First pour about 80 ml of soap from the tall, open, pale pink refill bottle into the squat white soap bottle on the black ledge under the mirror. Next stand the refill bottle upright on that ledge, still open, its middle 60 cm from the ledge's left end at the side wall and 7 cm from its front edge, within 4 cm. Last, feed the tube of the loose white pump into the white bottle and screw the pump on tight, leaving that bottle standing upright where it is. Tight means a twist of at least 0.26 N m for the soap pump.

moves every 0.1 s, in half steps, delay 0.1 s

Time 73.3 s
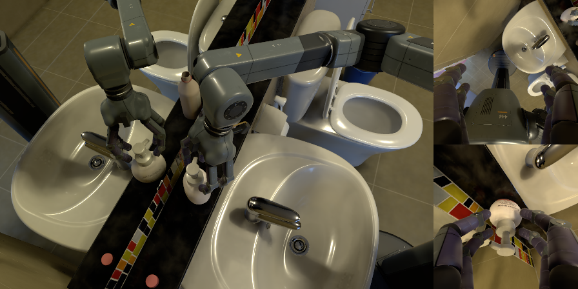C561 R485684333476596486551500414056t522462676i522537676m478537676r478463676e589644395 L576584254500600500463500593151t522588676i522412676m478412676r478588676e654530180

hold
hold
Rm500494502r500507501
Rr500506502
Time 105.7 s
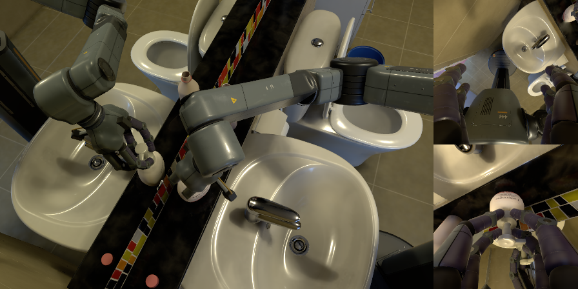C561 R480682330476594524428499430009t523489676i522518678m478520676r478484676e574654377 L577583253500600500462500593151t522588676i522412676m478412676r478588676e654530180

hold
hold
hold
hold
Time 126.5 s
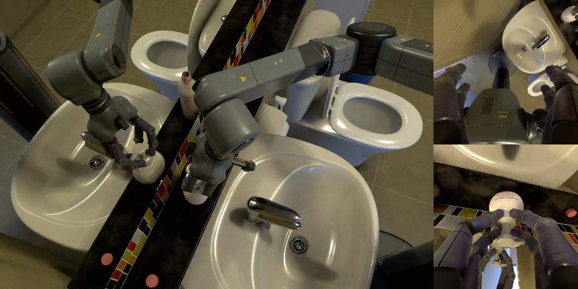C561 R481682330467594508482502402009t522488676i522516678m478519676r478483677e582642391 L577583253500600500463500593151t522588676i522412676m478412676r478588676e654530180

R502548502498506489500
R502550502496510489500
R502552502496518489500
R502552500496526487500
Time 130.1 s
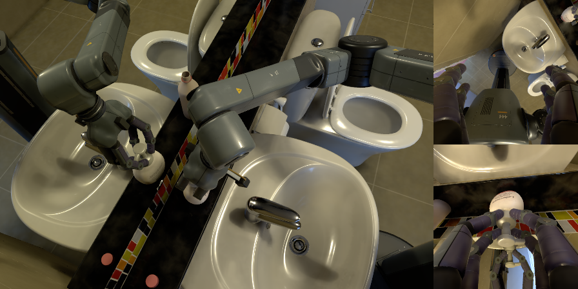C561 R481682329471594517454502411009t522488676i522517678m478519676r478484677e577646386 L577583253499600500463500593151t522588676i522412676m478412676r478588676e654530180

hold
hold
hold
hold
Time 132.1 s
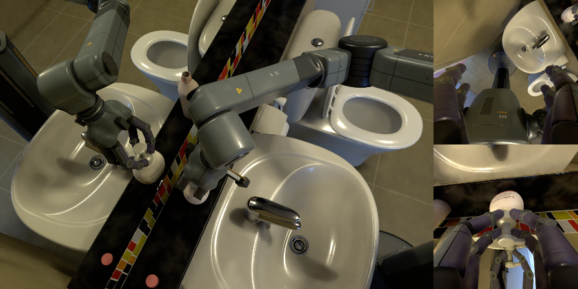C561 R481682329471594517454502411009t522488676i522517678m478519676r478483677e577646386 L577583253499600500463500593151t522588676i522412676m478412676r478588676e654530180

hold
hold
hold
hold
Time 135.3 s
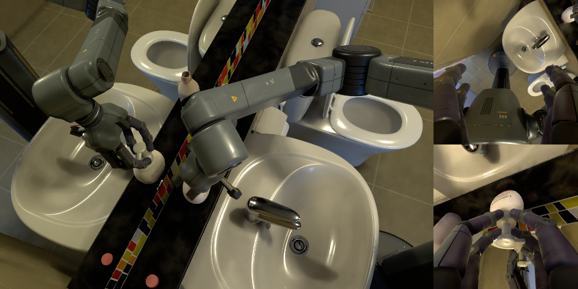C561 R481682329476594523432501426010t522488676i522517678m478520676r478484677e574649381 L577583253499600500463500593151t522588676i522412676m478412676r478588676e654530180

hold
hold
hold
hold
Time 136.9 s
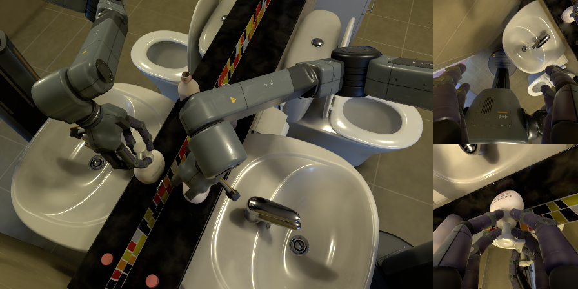C561 R481682329476594524430501428010t522488676i522517678m478520676r478484677e573649381 L577583253499600500462500593151t522588676i522412676m478412676r478588676e654530180

hold
hold
hold
hold
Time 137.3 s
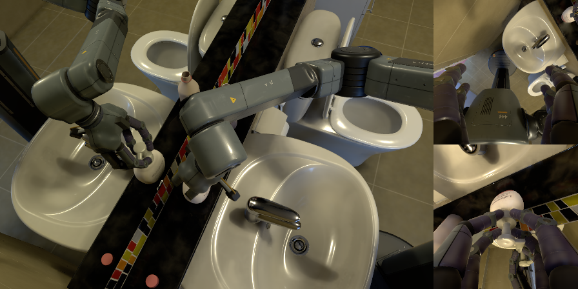C561 R481682329476594524430501428010t522488676i522517678m478520676r478484677e573649380 L577583253499600500462500593151t522588676i522412676m478412676r478588676e654530180

hold
hold
hold
hold
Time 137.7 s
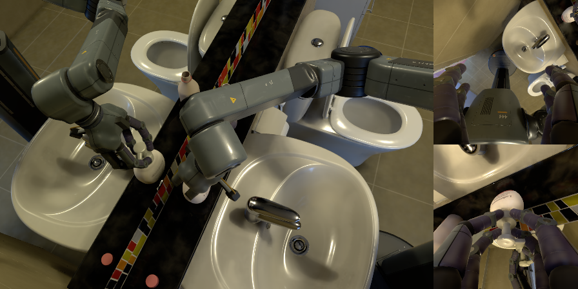C561 R481682329476594524430501428010t522488676i522517678m478520676r478484677e573649380 L577583253499600500463500593151t522588676i522412676m478412676r478588676e654530180

hold
hold
hold
hold
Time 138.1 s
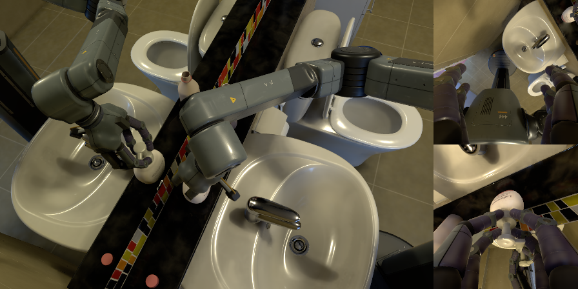C561 R481682329476594524430501428010t522488676i522517678m478520676r478484677e573649380 L577583253499600500463500593151t522588676i522412676m478412676r478588676e654530180

hold
hold
hold
hold
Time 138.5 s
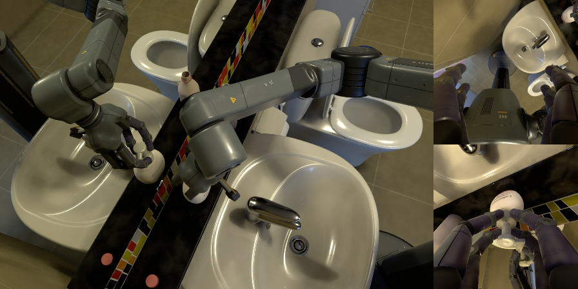C561 R481682329476594524430501428010t522488676i522517678m478520676r478484677e573649380 L577583253499600500463500593151t522588676i522412676m478412676r478588676e654530180

hold
hold
hold
R502540498495502491500
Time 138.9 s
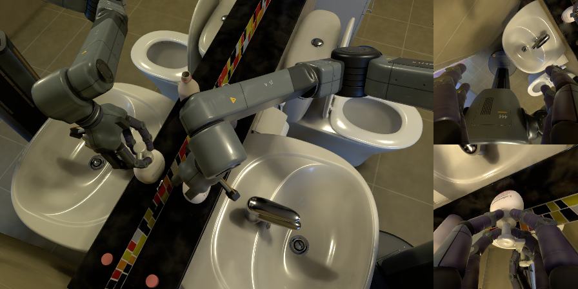C561 R481682329476594524430501428010t522488676i522517678m478520676r478484677e573649380 L577583253499600500463500593151t522588676i522412676m478412676r478588676e654530180

R505528497497502493500
R505516495498500498500t500500501r500506498e505510497
R507506495500500500500t501501501r500510497
R505504497500492500500r500513495
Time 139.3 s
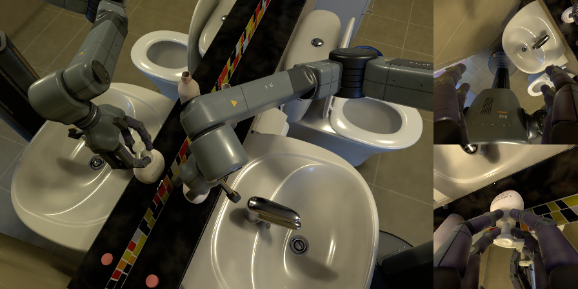C561 R482682329476594526430502428010t522487676i522516678m478518676r478483678e573650380 L576584254500600500463500593151t522588676i522412676m478412676r478588676e654530180

R504504499498482498500t500503499
R504504503498470498500t499504498
R501504504498460500500t498504497
R501504508498454500500
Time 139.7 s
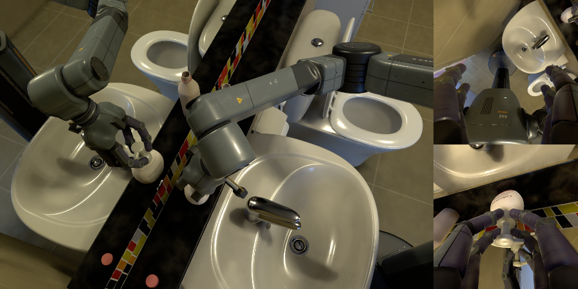C561 R482682329472593522444503417009t523488676i522516678m478518677r478483678e575648383 L576583254500600500463500593151t522588676i522412676m478412676r478588676e654530180

R499504508498452500500
R499504508498452500500t500500501r500507497
R497504506500452500500r500512496
R497504506500452500500r500513495
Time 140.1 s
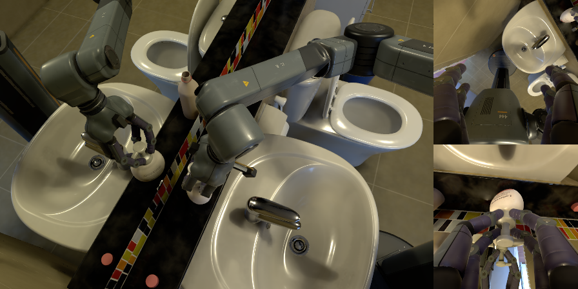C561 R482682330466594511476502403009t522488676i522516677m478518677r478482678e581642391 L576583254500600500463500593151t522588676i522412676m478412676r478588676e654530180

R495504505498454500500t499502500
R495504505498464500500t498503499
R495504503498476500500
R498504500500486500500
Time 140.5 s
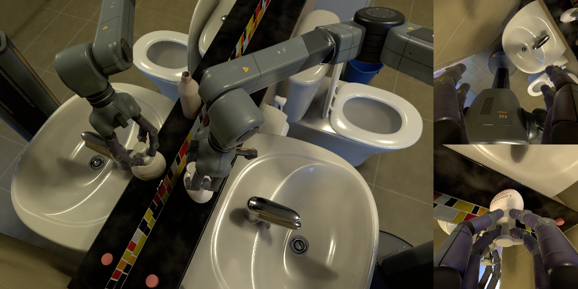C561 R482682331465594500506503400009t522488677i522516677m478518677r478482678e586636396 L576583254500600500462500593151t522588676i522412676m478412676r478588676e654530180

hold
hold
hold
R498504500
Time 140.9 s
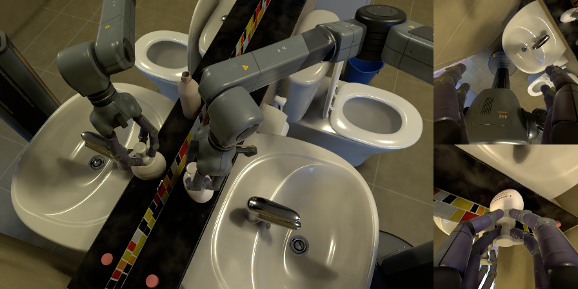C561 R482682331465594500510503401009t522488677i522516677m478518677r478482678e586636397 L576584254500600500463500593151t522588676i522412676m478412676r478588676e654530180

hold
hold
hold
hold
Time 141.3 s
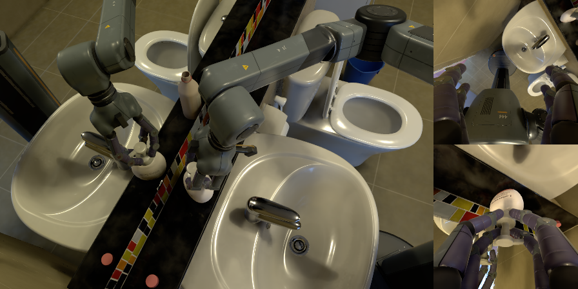C561 R482682331465594499510503401009t522488677i522516677m478518677r478482678e586636397 L576584254500600500463500593151t522588676i522412676m478412676r478588676e654530180

hold
hold
hold
hold
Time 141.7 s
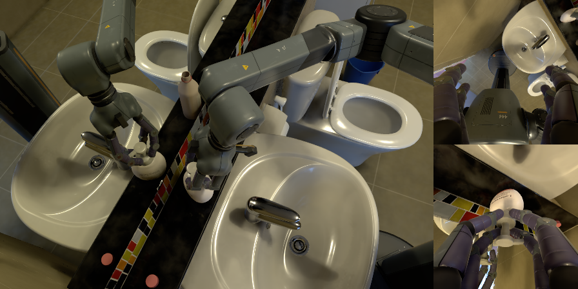C561 R482682331465594499510503401009t522488677i522516677m478518677r478482678e586636397 L576584254500600500463500593151t522588676i522412676m478412676r478588676e654530180

hold
hold
hold
hold
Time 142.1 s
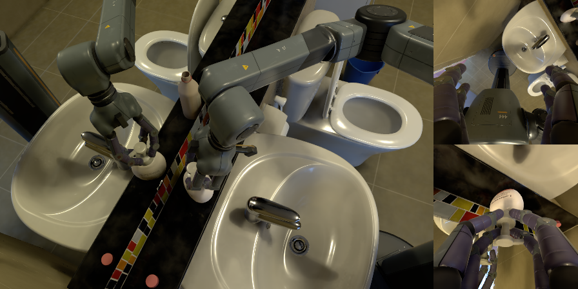C561 R482682331465594499510503401009t522488677i522516677m478518677r478482678e586636397 L576584254500600500463500593151t522588676i522412676m478412676r478588676e654530180

hold
hold
hold
hold
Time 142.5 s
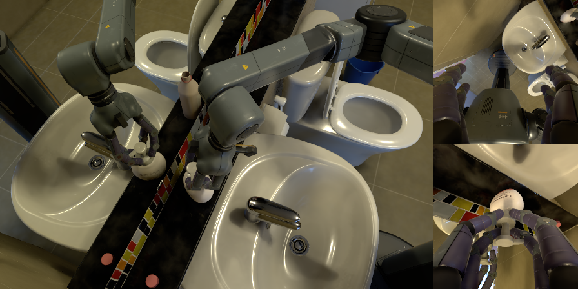C561 R482682331465594499510503401009t522488677i522516677m478518677r478482678e586636397 L576584254500600500463500593151t522588676i522412676m478412676r478588676e654530180

hold
hold
hold
hold
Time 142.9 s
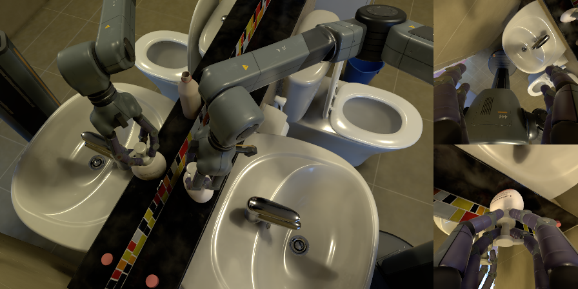C561 R482682331465594499510503401009t522488677i522516677m478518677r478482678e586636397 L576584254500600500463500593151t522588676i522412676m478412676r478588676e654530180

hold
hold
hold
hold
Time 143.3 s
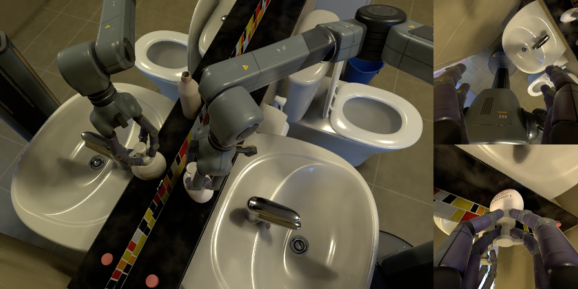C561 R482682331465594499510503401009t522488677i522516677m478518677r478482678e586636397 L576584254500600500463500593151t522588676i522412676m478412676r478588676e654530180

hold
hold
hold
hold
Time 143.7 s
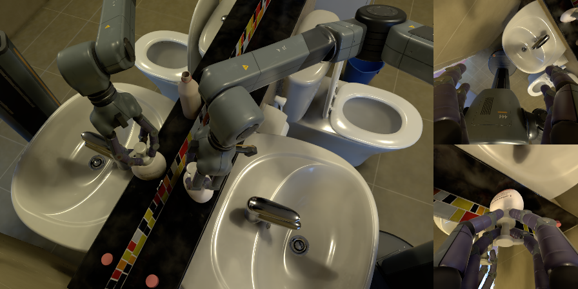C561 R482682331465594499510503401009t522488677i522516677m478518677r478482678e586636397 L576584254500600500463500593151t522588676i522412676m478412676r478588676e654530180

hold
hold
hold
hold
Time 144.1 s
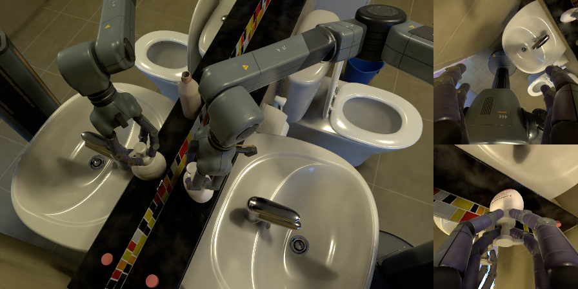C561 R482682331465594499510503401009t522488677i522516677m478518677r478482678e586636397 L576584254500600500463500593151t522588676i522412676m478412676r478588676e654530180

hold
R502508500498500498500
R506514503499500494500
R504522503499500492500
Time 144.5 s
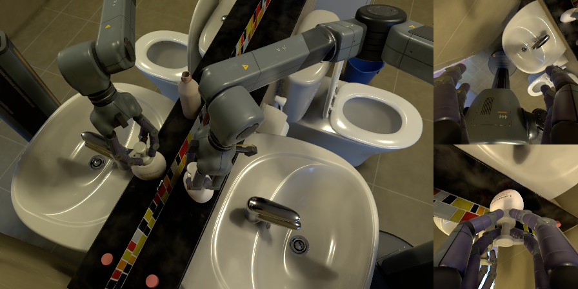C561 R482682331466594499510503401009t522488676i522516677m478518677r478483678e586636397 L576584254500600500463500593151t522588676i522412676m478412676r478588676e654530180

R502534502499500492500t500500499r500508498
R501542504500502490500t500500499r500511497
R501550504
R501552504500500488500t499502499
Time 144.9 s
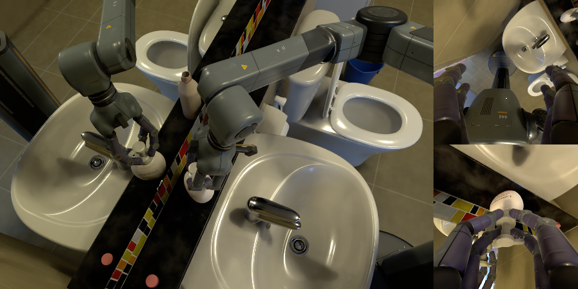C561 R482682331467594499510502401009t523488676i522516677m478518676r478483677e586636396 L577583253499600500463500593151t522588676i522412676m478412676r478588676e654530180

Rr500511497
Rt498503500r500510498
hold
hold
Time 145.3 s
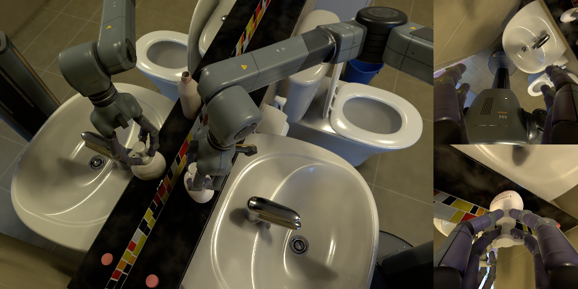C561 R482682331467594499510502401009t522488676i522516677m478518676r478482676e586636396 L577584253499600500463500593151t522588676i522412676m478412676r478588676e654530180

Rt500501499r500508499
Rr500507500
hold
Rr500506501
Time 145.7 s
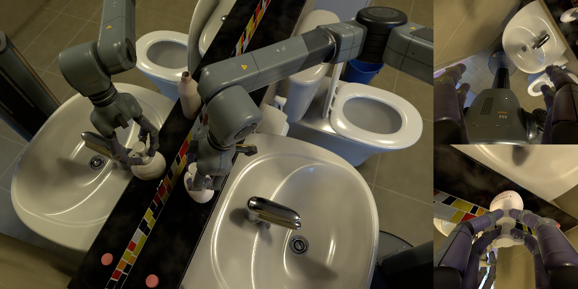C561 R482682331467594499510502401009t523488676i522516677m478518676r478482677e586636396 L578583253499600500463500593151t522588676i522412676m478412676r478588676e654530180

Rt498502500
Rt498503500
hold
Rt500501500r500508499
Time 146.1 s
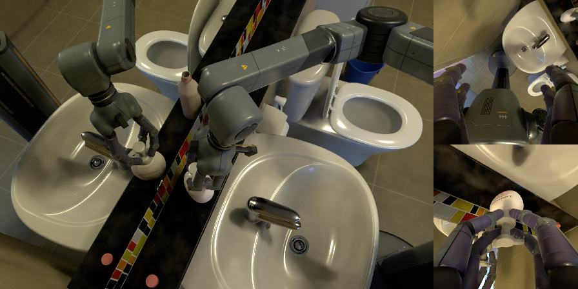C561 R482682331467594499510503401009t522488676i522516677m478518676r478483677e586636396 L578583253499600500463500593151t522588676i522412676m478412676r478588676e654530180

Rt500501499r500510498
hold
Rt499501498
Rr500509499
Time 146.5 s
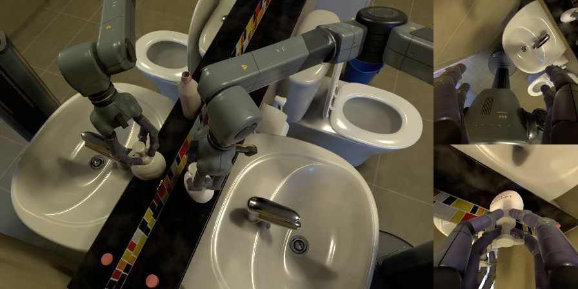C561 R482682331467594499510503401009t523488676i522516677m478518676r478483677e586636396 L577583253499600500463500593151t522588676i522412676m478412676r478588676e654530180

Rt498502499
hold
hold
Rt500501501r500508499
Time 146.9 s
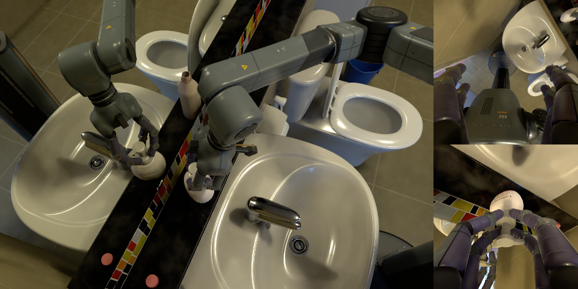C561 R482682331467594499510503401009t522488675i522516677m478518676r478482677e586636396 L578583253499600500463500593151t522588676i522412676m478412676r478588676e654530180

Rr500509498
Rt501502501r500509499
Rt500503501r500508499
Rt499503500r500507500
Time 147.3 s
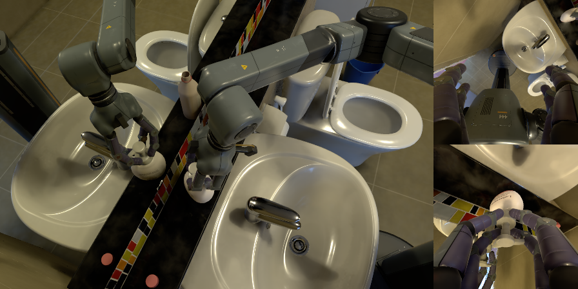C561 R482682331467594499510502401008t523488677i522516677m478518676r478482677e586636396 L577583253499600500463500593151t522588676i522412676m478412676r478588676e654530180

Rt498503499
hold
hold
hold
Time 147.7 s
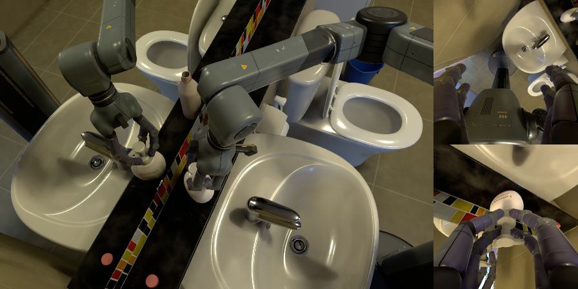C561 R482682331467594499510503401008t522489677i522516678m478519676r478483677e585636396 L578583253499600500463500593151t522588676i522412676m478412676r478588676e654530180

hold
hold
hold
hold
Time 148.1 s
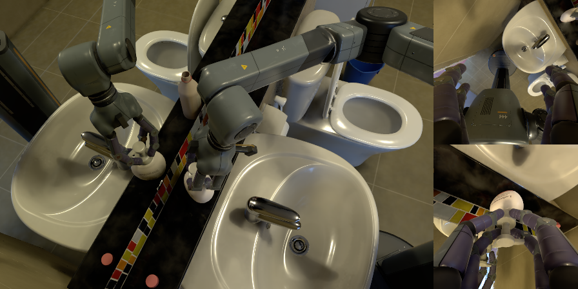C561 R482682331467594499510503401008t522489677i522516678m478519676r478483677e586636396 L578583253499600500463500593151t522588676i522412676m478412676r478588676e654530180

hold
hold
hold
hold
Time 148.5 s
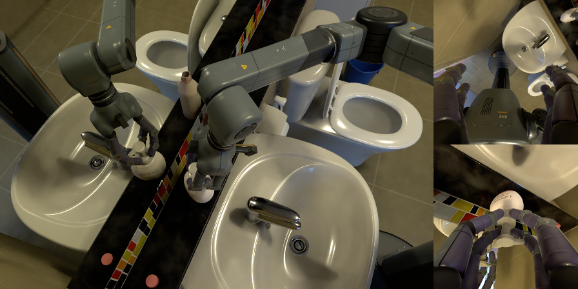C561 R482682331467594499510503401008t522489677i522516678m478519676r478483677e586636396 L578583253499600500463500593151t522588676i522412676m478412676r478588676e654530180

hold
R501552504500506490500
R501554504498510488500
R501554504498518488500
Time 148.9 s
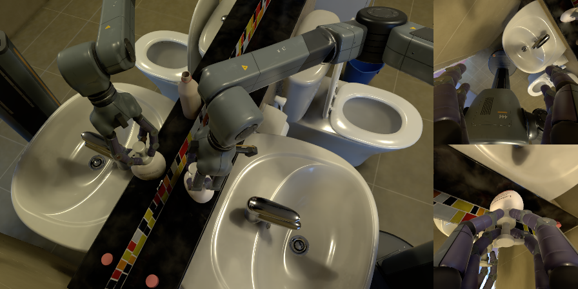C561 R482682331467594500508503400008t522488677i522516677m478519676r478483677e586636396 L578583253499600500463500593151t522588676i522412676m478412676r478588676e654530180

R502554502498526488500t499500498r500510498
R502554500498530488500
R502554500498530488500t499500497e490540476
R502554500498532489500r500508499e490536476
